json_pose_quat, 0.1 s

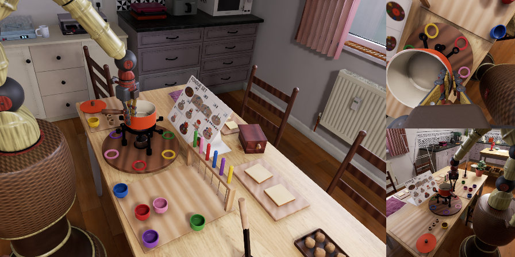R 431 -162 202, 2 1 -100, -99 -17 -2, 6. Base. Camera -231 -1028 927, 65 50 -57, 65 -75 7
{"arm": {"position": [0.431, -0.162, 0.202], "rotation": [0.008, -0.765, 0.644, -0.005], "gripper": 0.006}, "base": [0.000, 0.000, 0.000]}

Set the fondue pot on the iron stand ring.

{"arm": {"position": [0.433, -0.161, 0.195], "rotation": [0.013, -0.764, 0.644, -0.008], "gripper": 0.000}}
